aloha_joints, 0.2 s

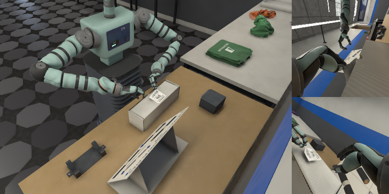R joints 51 87 -67 127 -13 -15 114, 464 -186 994, 34 47 -82, 73 42 54, 26, tips 13 20 105, 18 59 105, 3 59 105. L joints 49 44 -80 113 -66 -41 111, 433 -35 942, 73 -55 -42, 1 62 -79, 0, tips 10 -34 104, 18 -38 104, 3 -40 105. Torso joints 269. Base. Camera 1009 -699 1705, -51 52 -69, 72 69 -1
[0.858, 0.767, -1.402, 1.973, -1.147, -0.715, 1.931, 0.00, 0.010, -0.034, 0.104, 0.018, -0.038, 0.104, 0.003, -0.040, 0.105, 0.896, 1.512, -1.172, 2.216, -0.234, -0.259, 1.994, 0.32, 0.013, 0.020, 0.105, 0.018, 0.059, 0.105, 0.003, 0.059, 0.105, 0.269, 0.000, 0.000, 0.000]

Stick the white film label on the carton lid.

[0.857, 0.768, -1.402, 1.973, -1.147, -0.714, 1.931, 0.00, 0.013, -0.039, 0.103, 0.017, -0.034, 0.103, 0.003, -0.038, 0.104, 0.896, 1.512, -1.172, 2.216, -0.234, -0.259, 1.993, 0.33, 0.013, 0.020, 0.105, 0.018, 0.058, 0.105, 0.003, 0.058, 0.105, 0.269, 0.000, 0.000, 0.000]
